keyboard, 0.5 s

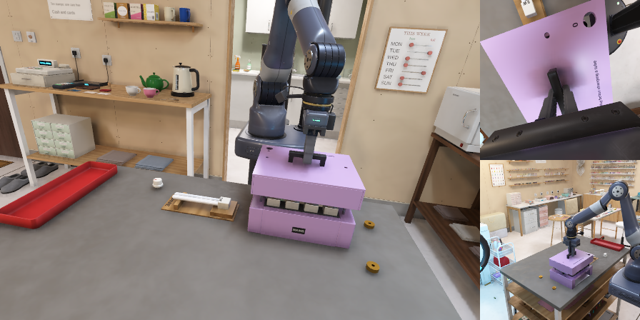R 181 243 614, 0 100 1, 19 -1 98, 15. Base. Camera 1290, 2 39 92, 100 -6 0

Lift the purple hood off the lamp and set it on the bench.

> a11 r56 s25 x9
